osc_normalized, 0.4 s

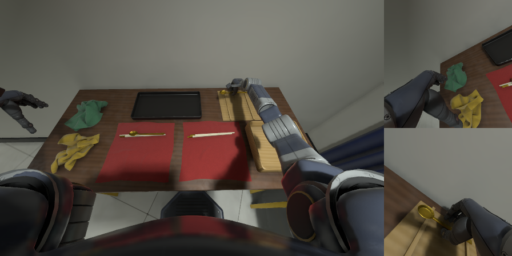R 780 -274 26, 21 1 -98, 98 3 21, 22, tips 15 29 124, 21 65 125, 4 67 125, -13 66 121, -28 68 110. L 382 549 263, 0 0 -100, -96 -30 0, 96, tips 15 12 123, 21 -106 124, 4 -106 125, -13 -107 122, -28 -104 102. Base. Head 0 57. Camera 103 1 624, 54 0 -84, 0 -100 0

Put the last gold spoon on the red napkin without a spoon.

[0.002, 0.000, -0.027, -0.001, 0.022, 0.001, 0.57, -0.001, -0.002, 0.008, 0.000, 0.000, 0.000, 0.000, -0.010, 0.000, 0.000, 0.000, 0.000, 0.000, 0.000, 0.000, -0.002, 0.002, 0.000, 0.000, 0.000, 0.000, -1.00, 0.000, 0.000, 0.000, 0.000, 0.000, 0.000, 0.000, 0.000, 0.000, 0.000, 0.000, 0.000, 0.000, 0.000, 0.000, 0.000, 0.000, 0.000, 0.000, 0.000]
